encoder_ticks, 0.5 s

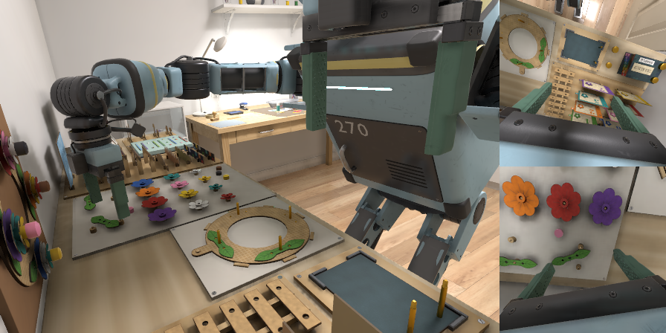R joints 126 20 -96 55 -84 89 -161, 665 -187 53, -1 1 -100, -26 96 1, 110. L joints 154 48 -99 99 -66 102 -128, 489 263 240, 0 0 -100, 0 100 0, 110. Torso joints 340. Base. Camera 713 424 298, -50 -80 -33, -83 55 -7
3481,2278,955,2677,1098,3055,221,110,3804,2596,921,3177,1297,3206,590,110,340,0,0,2048

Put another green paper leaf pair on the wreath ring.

3464,2269,952,2610,1088,3042,153,110,3804,2596,921,3177,1297,3206,590,110,340,0,0,2048
